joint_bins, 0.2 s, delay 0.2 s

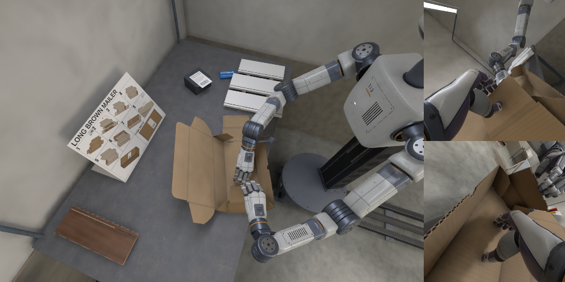R joints 55 4 -57 69 59 -61 -43, 611 107 18, 26 0 -96, 7 100 2, 79, tips 15 0 125, 21 94 126, 4 94 125, -13 94 121, -27 94 107. L joints 47 25 -2 54 100 -105 -91, 608 242 135, 14 -66 -74, 16 75 -64, 32, tips 16 -26 124, 21 -75 126, 4 -73 126, -12 -72 122, -28 -74 109. Torso joints 651. Base. Camera 779 490 982, -4 -50 -86, -100 9 0

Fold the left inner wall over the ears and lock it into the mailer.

128 128 128 127 128 128 127 168 128 136 128 128 124 128 128 126 128 128 128 128 128 128 128 126 131 120 146 114 135 138 0 130 113 121 127 137 125 129 133 126 128 128 128 128 128 128 128 128 128 128
